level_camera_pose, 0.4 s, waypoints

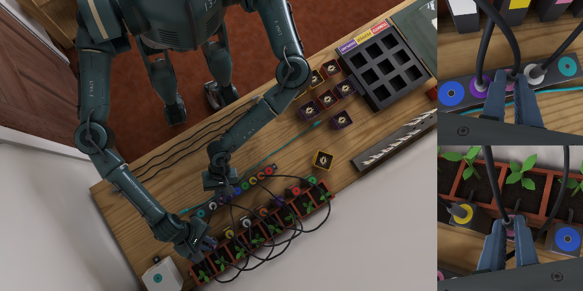R -4 943 -175, 54 76 -36, -55 -1 -84, 11. L 32 989 -31, 6 76 -65, -99 -2 -12, 11. Base. Camera 1040, 2 99 15, 100 -2 0
R499736206554576464445499416011 L508747242506576435401498488011 B500500500

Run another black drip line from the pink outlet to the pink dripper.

R499736206554577466446500416022 L508747242506577436401498488022
